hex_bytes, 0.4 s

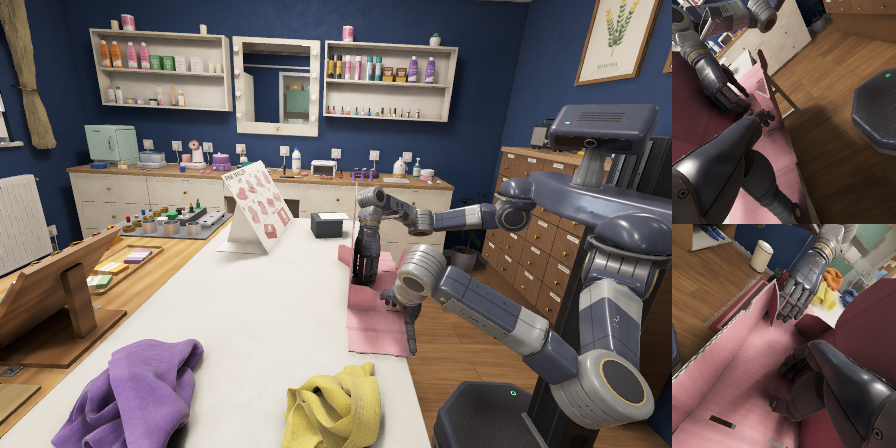R 122 433 830, 0 100 0, -11 0 -99, 36, tips 15 21 125, 21 73 126, 4 73 125, -12 73 122, -27 75 109. L 178 447 606, 0 100 0, -1 0 -100, 96, tips 15 37 106, 21 -131 106, 4 -130 108, -12 -131 104, -30 -123 86. Base. Camera 1251, 1 32 95, 100 -5 0

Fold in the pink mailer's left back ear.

800800800800800800A847FF7FF7F38008008008008008008008008008008008008B4AD07A180F8046D80008008008007E981280A800800800800800800800800800800800800
